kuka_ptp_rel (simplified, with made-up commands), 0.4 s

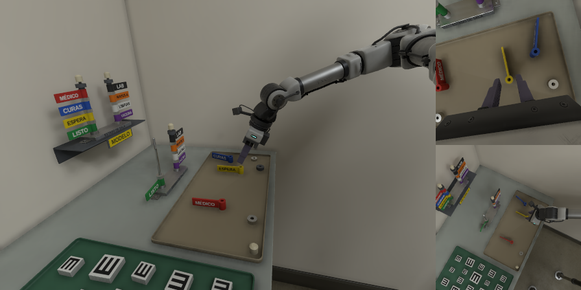R joints 65 99 -106 122 -103 49 27, 716 8 66, 34 25 -91, 58 -82 0, 32. Torso joints 659. Camera 256 467 381, 73 -57 -38, -63 -78 -5

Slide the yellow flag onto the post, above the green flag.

PTP_REL {A1 -0.29, A2 -0.96, A3 -1.22, A4 -0.24, A5 -1.70, A6 -0.45, A7 0.58}
